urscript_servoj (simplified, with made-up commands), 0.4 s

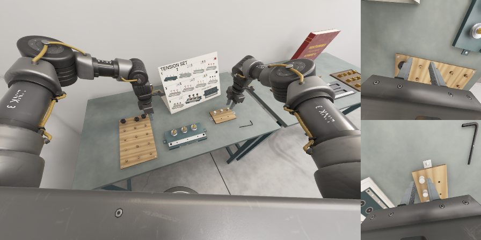R joints 89 14 -128 40 -62 27 14, 677 -308 57, 0 0 -100, -94 -33 0, 29. L joints 96 20 -119 89 -64 6 88, 559 191 85, 0 0 -100, -94 -33 0, 43. Torso joints 809. Base. Camera 123 2 645, 59 2 -81, 3 -100 0
right: servoj([1.5482, 0.2405, -2.2343, 0.6966, -1.0828, 0.4797, 0.2459])
right: rq_move(188)
left: servoj([1.6801, 0.3520, -2.0731, 1.5468, -1.1083, 0.1087, 1.5329])
left: rq_move(155)
set_torso([0.809])
set_base([0.000, 0.000, 0.0000])

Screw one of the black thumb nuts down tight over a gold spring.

right: servoj([1.5503, 0.2427, -2.2333, 0.6999, -1.0843, 0.4795, 0.2454])
left: servoj([1.6546, 0.4010, -2.1416, 1.3611, -1.0565, 0.1732, 1.3247])
set_torso([0.807])
set_base([0.000, 0.000, -0.0002])
